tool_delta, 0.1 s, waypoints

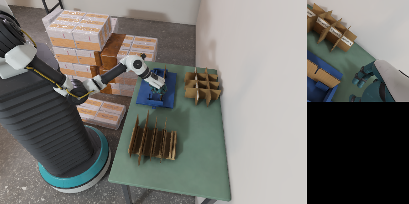R 55 772 726, 6 100 -3, 99 -7 -15, 22, tips 15 28 124, 24 65 126, 7 65 126, -10 40 66, -21 39 60. Base. Camera 917, 3 76 65, 100 -4 0

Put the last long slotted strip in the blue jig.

R394485501501493500501t500499500i500500500m500500500r500501499l500500500 B500500500
